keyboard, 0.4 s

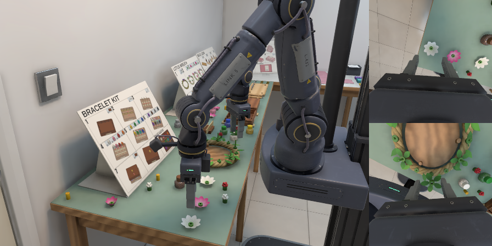R 200 453 1060, 0 100 0, -29 0 96, 51. L 16 447 637, 0 100 1, 8 -1 100, 58. Base. Camera 549, 0 36 93, 100 1 0

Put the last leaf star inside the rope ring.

R> d1 f14 x2
